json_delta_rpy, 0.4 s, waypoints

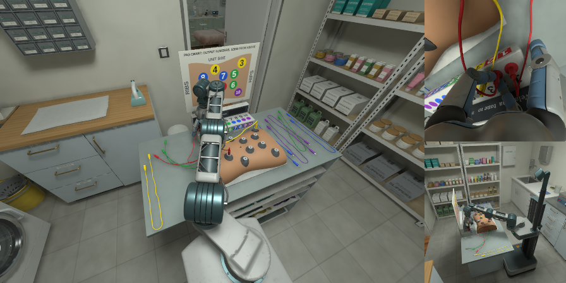R 691 -112 972, 8 -10 -99, 97 24 5, 4, tips 0 -10 156, 97 0 156, 0 13 158, -97 0 156. Base. Camera 13 133 1569, 65 -27 -71, -38 -93 0

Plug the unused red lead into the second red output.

{"arm": {"position": {"x": -0.2, "y": 0.0, "z": -4.3}, "rotation": {"roll": 0.2, "pitch": 0.6, "yaw": 0.0}, "grip": 0.00, "thumb": {"thumb_x": 0.0, "thumb_y": 22.3, "thumb_z": -14.4}, "index": {"index_x": -0.1, "index_y": 0.0, "index_z": 0.1}, "middle": {"middle_x": 0.0, "middle_y": -37.1, "middle_z": -27.7}, "ring": {"ring_x": 0.1, "ring_y": 0.0, "ring_z": 0.1}}}
